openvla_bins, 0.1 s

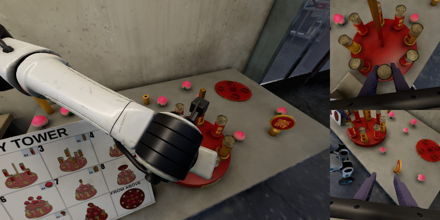R 538 24 350, -50 39 77, 49 -60 63, 52. L 54 133 390, 19 36 91, 91 29 -30, 35. Base. Head 0 44. Camera 492, 0 -72 -69

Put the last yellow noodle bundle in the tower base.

128 128 128 128 128 128 103 128 130 131 128 128 128 1 128 128 128 128 128
